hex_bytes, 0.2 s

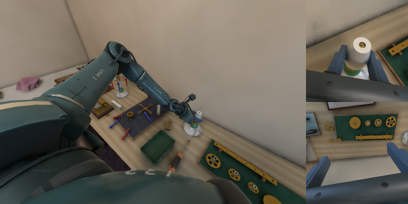R 444 118 30, 0 100 0, -84 0 54, 110. L 254 462 381, 81 58 11, 13 1 -99, 39. Base. Head 32 42. Camera 577, 0 67 74, 100 0 0

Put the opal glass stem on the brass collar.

80080080080080080000078780685C800800800BC7800800800800800
